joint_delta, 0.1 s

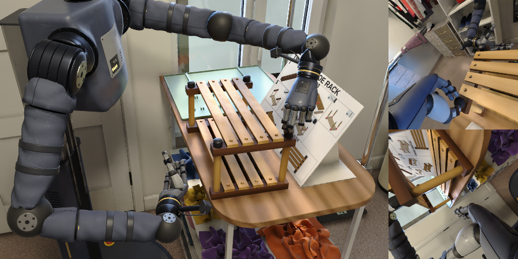R joints -14 32 -14 99 119 -79 55, 291 -99 128, -30 77 56, 24 63 -74, 96, tips 15 -12 123, 21 106 124, 4 106 125, -13 107 122, -28 104 102. L joints 81 4 -76 42 109 -82 -75, 612 -28 220, 0 1 -100, 32 95 1, 17, tips 15 -31 124, 24 -63 126, 7 -63 126, -10 -41 66, -21 -39 60. Torso joints 816. Base. Camera 461 -967 806, -11 83 -55, 99 12 -1

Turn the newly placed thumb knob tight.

Rt500500500i500500500m500500500r500500500l500500500 L488589477678446644755499t500500500i500500500m500500500r500500500l500500500 B500500500
